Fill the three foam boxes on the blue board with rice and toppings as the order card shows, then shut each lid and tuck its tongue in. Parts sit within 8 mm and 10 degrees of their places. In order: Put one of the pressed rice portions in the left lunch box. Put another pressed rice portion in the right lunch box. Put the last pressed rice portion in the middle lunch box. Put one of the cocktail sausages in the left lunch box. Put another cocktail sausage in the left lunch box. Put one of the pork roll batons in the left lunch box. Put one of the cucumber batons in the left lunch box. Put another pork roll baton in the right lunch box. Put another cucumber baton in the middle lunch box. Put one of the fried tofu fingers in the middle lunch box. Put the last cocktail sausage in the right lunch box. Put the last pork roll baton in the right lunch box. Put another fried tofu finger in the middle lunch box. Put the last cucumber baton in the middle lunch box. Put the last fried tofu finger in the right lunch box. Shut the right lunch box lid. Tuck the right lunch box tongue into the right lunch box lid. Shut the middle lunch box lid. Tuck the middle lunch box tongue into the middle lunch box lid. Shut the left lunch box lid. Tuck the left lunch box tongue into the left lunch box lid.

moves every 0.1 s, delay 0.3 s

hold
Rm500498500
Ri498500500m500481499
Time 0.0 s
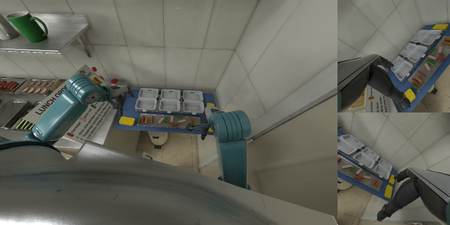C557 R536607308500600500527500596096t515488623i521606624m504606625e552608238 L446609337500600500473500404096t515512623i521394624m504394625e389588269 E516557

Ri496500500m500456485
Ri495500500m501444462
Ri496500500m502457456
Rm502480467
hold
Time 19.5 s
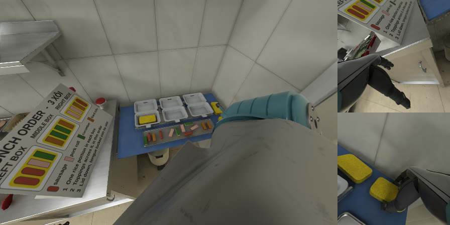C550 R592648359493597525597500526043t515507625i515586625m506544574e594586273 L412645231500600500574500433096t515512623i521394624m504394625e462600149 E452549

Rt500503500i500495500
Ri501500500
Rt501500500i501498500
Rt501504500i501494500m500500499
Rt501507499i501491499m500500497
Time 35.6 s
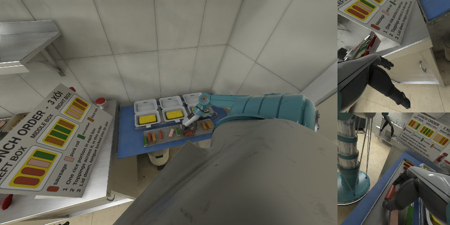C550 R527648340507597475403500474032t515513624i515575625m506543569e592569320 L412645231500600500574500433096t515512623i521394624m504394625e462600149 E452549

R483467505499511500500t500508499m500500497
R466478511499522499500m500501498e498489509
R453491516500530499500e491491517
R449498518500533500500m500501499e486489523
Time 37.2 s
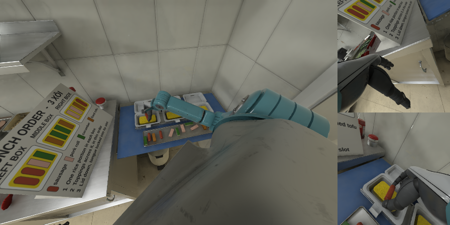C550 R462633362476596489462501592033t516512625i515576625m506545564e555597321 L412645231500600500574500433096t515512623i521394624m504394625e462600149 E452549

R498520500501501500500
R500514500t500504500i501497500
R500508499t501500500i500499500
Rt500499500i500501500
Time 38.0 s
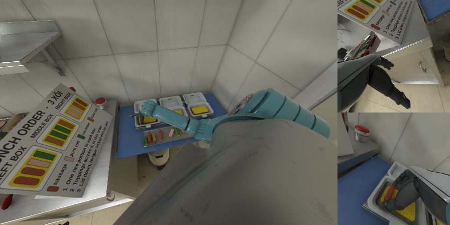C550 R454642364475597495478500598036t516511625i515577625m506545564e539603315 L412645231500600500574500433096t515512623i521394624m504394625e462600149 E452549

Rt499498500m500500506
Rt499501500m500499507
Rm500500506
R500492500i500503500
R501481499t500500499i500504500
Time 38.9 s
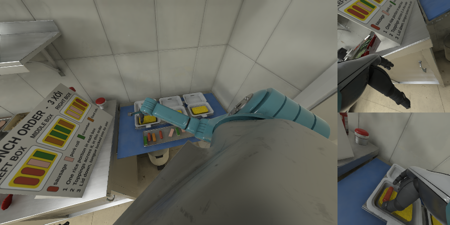C550 R454637364475597495478500598041t515509624i515585625m506544574e539603315 L412645231500600500574500433096t515512623i521394624m504394625e462600149 E452549

R545502461502500489500
R546505460502499488500
R542508464502499489500
R536512469502500491500
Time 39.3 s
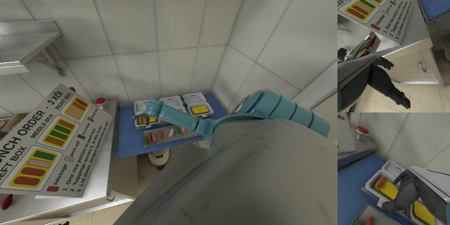C550 R467632353485599497479500598042t515508624i515586625m506544574e548603314 L412645231500600500574500433096t515512623i521394624m504394625e462600149 E452549

R524518479501500494500
R511521490500500497500
R503517498e504500498
R500509499e501499501
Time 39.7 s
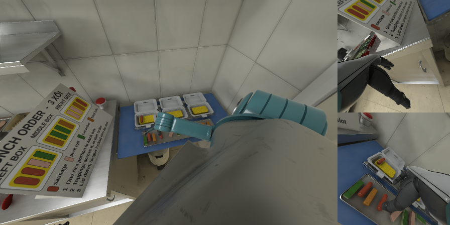C550 R484636339498600500478499598042t515508624i515586625m506544574e561602308 L412645231500600500574500433096t515512623i521394624m504394625e462600149 E452549

hold
R500500500
hold
hold
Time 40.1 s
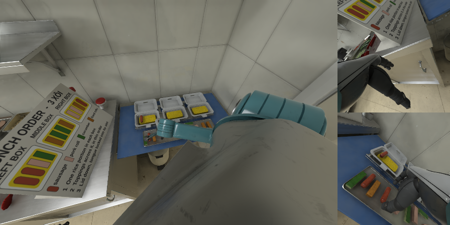C550 R486641338500600500478500598042t515508624i515586625m506544574e564602305 L412645231500600500574500433096t515512623i521394624m504394625e462600149 E452549

R500505501
R500510501
R500513501
R500514500t500502500i500497500
R500511500t500505500i500495500
R500507500i500495500
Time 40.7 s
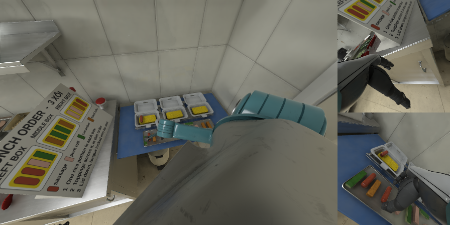C550 R486643338500600500478500598042t515508624i515586625m506544574e564602305 L412645231500600500574500433096t515512623i521394624m504394625e462600149 E452549

R500503500t500504500i500495500
Rt500503500i500495500
Rt500503500i500495500
Rt500501500i500498500
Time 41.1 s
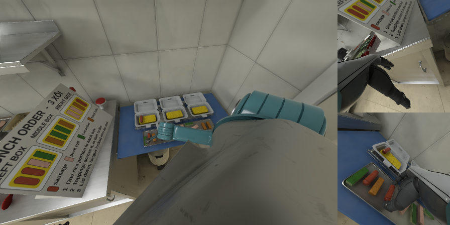C550 R486648338500600500478500598036t515511624i515582625m506544574e564603304 L412645231500600500574500433096t515512623i521394624m504394625e462600149 E452549

Rt501505500i501495500m500500499
Rt501509499i501492499m500500497
Rt501510499i501490499
Rt500512499i501489499m500500497
Ri501488499m500500497
Rm500500497
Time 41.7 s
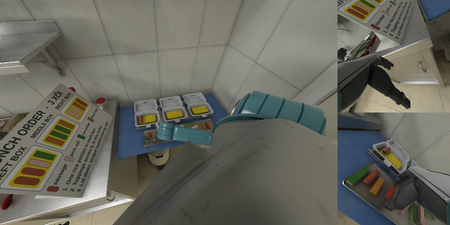C550 R486648338500600500478500598033t515513625i515578626m506544573e564603304 L412645231500600500574500433096t515512623i521394624m504394625e462600149 E452549

Rm500500497
hold
R500496500t501510499i501490499m500500497
R500485500t501509499i501491499m500500497
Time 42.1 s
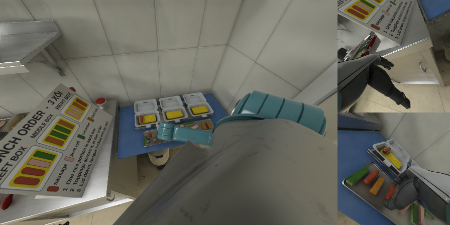C550 R486648338500600500478500598031t515514625i515577626m506544568e564603304 L412645231500600500574500433096t515512623i521394624m504394625e462600149 E452549

R498472501i500492499m500500497
R495464505t500508499m500501498
R488466513i500493499m500501498
R475479526500500499500e468500522
R464491537t501507499e459500525
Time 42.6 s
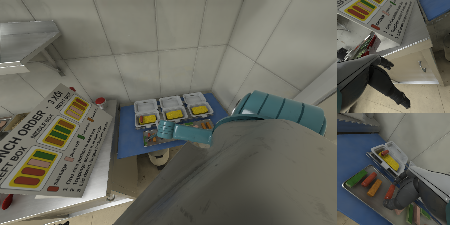C550 R485642338500600500478500598031t515514625i516577626m506544565e564602305 L412645231500600500574500433096t515512623i521394624m504394625e462600149 E452549

R458497543
R458500542
R463503538t500507500m500500501
R471509529
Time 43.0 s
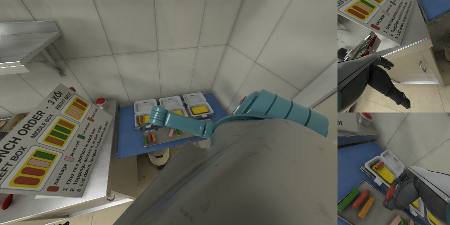C550 R476633348501600500478500598032t515514624i515577626m506545563e552602313 L412645231500600500574500433096t515512623i521394624m504394625e462600149 E452549

R484517517
R494521507
R499520501
R500515499t500505500i501496500
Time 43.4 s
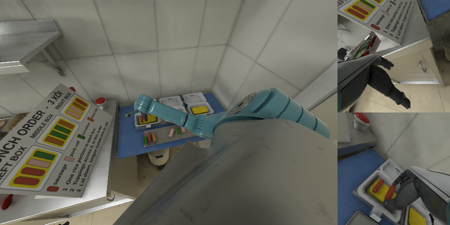C550 R461634363501600499478501598032t515514625i515577626m506545563e535600319 L412645231500600500574500433096t515512623i521394624m504394625e462600149 E452549

R500509499t500501500i500499500
R500504500t500499500i500501500
R500502500t500498500i500501500
Rt500498500i500502500
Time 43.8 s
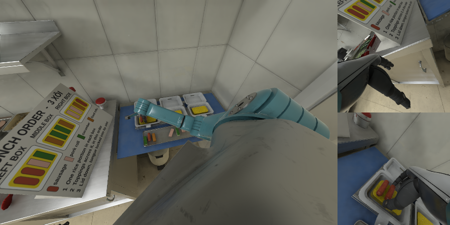C550 R459641365501600500478500598032t515514625i515577626m506545564e534601318 L412645231500600500574500433096t515512623i521394624m504394625e462600149 E452549

Rt500497500i500503500
Rt500496500i500507500m500499503
Rt500497500i500505500m500499506
R500499500t500499500m500499507
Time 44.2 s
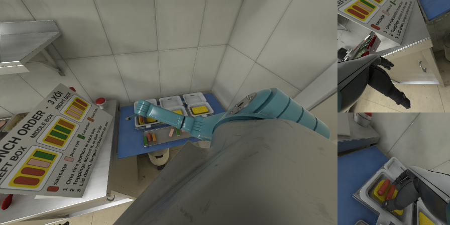C550 R459642365501600500478500598036t515511625i515579626m506545564e534601318 L412645231500600500574500433096t515512623i521394624m504394625e462600149 E452549

R501489500m500500506
R502477499t500498499i500502499m500500505
R513473493500504502500e512498503
R528477485500510505500t500499500e526502495
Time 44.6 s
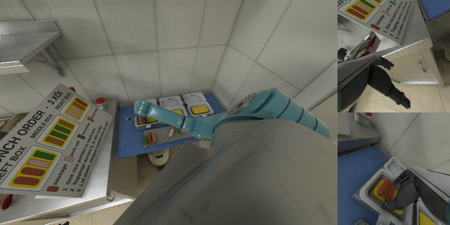C550 R459642365501600500478500598039t515510625i515584626m506543569e534601318 L412645231500600500574500433096t515512623i521394624m504394625e462600149 E452549

R545487477500516508500
R556497470500519509500
R562503467500521510500
R563504467500522510500
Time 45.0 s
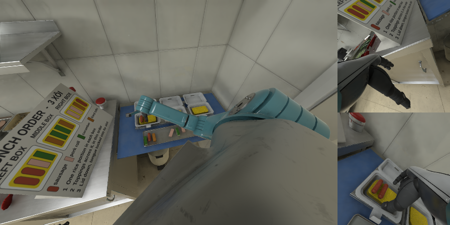C550 R465633362497600500484499599041t515508624i515585625m506543574e540601318 L412645231500600500574500433096t515512623i521394624m504394625e462600149 E452549

R558507469500521509500e553496455
R551511472500519508500e547491457
R535517481501513505500e533491467
R517523490500506502500
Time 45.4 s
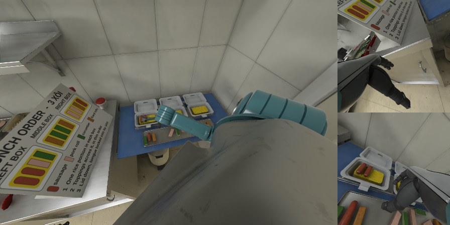C550 R488633349483598503512499599042t515508625i515586625m506543574e562604303 L412645231500600500574500433096t515512623i521394624m504394625e462600149 E452549

R505519497500502500500
hold
R500502500
hold
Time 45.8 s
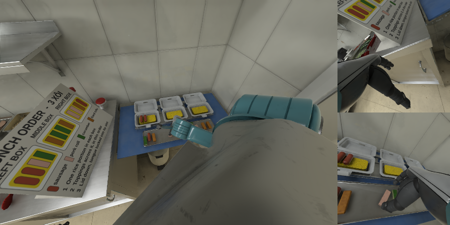C550 R503639341475597508531500595042t515508625i515586625m506543574e576601289 L412645231500600500574500433096t515512623i521394624m504394625e462600149 E452549

hold
R498501501
R497502501500500501500
R497505500
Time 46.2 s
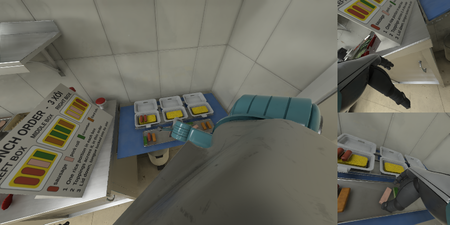C550 R503641341476597508531500595042t515508625i515586625m506543574e576601288 L412645231500600500574500433096t515512623i521394624m504394625e462600149 E452549

R498508500
R499511500
R500513500t500501500i500496501
R501511500t500504500i500494501
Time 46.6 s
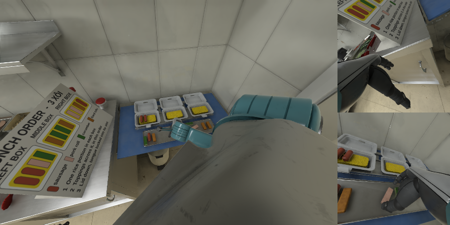C550 R502643341475596508531500595042t515508625i515586625m506543574e575601288 L412645231500600500574500433096t515512623i521394624m504394625e462600149 E452549

R501508500
R500504500i500495500
Rt500503500i500495500
Rt500503500i500495500
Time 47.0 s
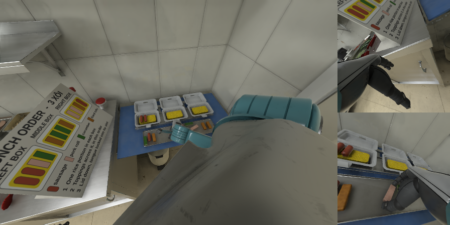C550 R502647341475596508531500595038t515510625i515581626m506543574e575602287 L412645231500600500574500433096t515512623i521394624m504394625e462600149 E452549

Rt500500499i500498500
Rt500504499i501495499m500500499
Rt500508499i501491498m500500497
Rt501511499i501490498
Rt501513499i501489498m500500497
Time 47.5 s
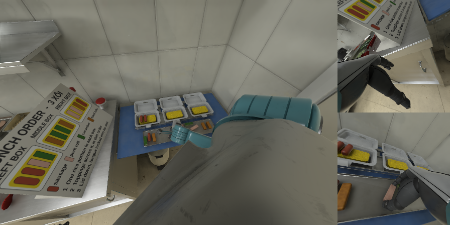C550 R502648341475596508531500595034t515512625i515578626m506543574e575602286 L412645231500600500574500433096t515512623i521394624m504394625e462600149 E452549

R500496500t501511499i501491499m500500497
R500483500t501509500i501492500m500500497
R498471501m500500497e500499510
R492464505500497500500t500508500i500492499m500500497
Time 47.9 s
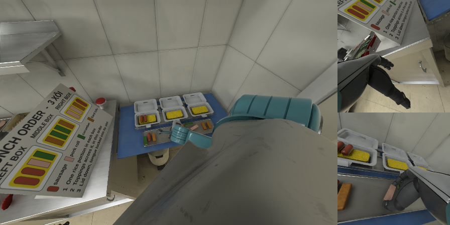C550 R502648341475596508531500595032t515513624i515576625m506544571e575602286 L412645231500600500574500433096t515512623i521394624m504394625e462600149 E452549

R483466513500492500500t500507500m500500497
R467478525500485500500i500493499m500500497
R454491534500480499500
R447498539500478499500i501494499m500501498e467498546
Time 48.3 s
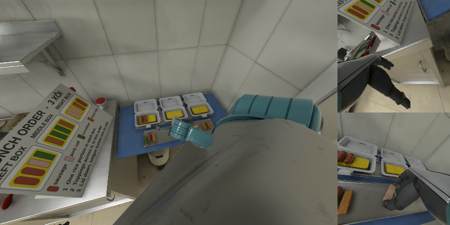C550 R501638342475596508530500595032t515513624i515576626m506544567e574602290 L412645231500600500574500433096t515512623i521394624m504394625e462600149 E452549

R446500539500477500500e467494544
R449502537500478501500e468492538
R457506531500481501500e472492529
R473515519500488501500m500500501
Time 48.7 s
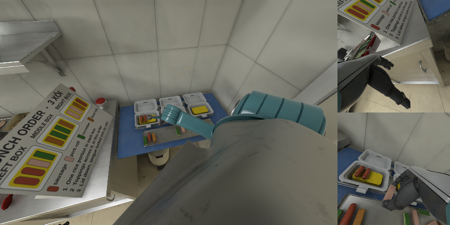C550 R484632354475597501505500600032t515513625i515576625m506544564e563602306 L412645231500600500574500433096t515512623i521394624m504394625e462600149 E452549

R488522508
R497523502500498501500
R499518500t500505500i500496500
R500510500t500501500i500499500
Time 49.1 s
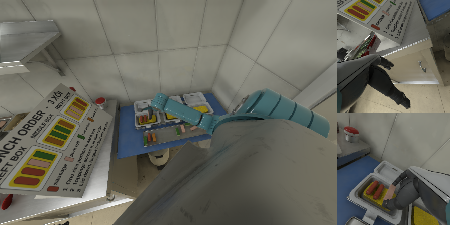C550 R467635366475597494480500598033t515513625i515576625m506545564e552599318 L412645231500600500574500433096t515512623i521394624m504394625e462600149 E452549

R500504500t500499500i500501500m500500499
Rt500498500i500501500
Rt500498500i500502500
Rt500497500i500502500
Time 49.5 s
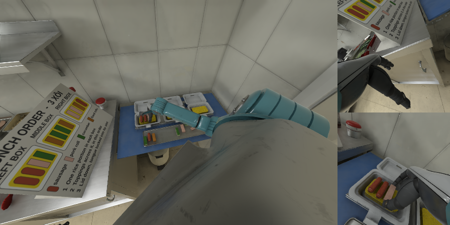C550 R466642367475597494478500597033t515513625i515577626m506545564e551601317 L412645231500600500574500433096t515512623i521394624m504394625e462600149 E452549

Rt500496500i500506500m500499503
Rt500498500m500500506
Rt500500499m500499507
Rt500501500m500500506
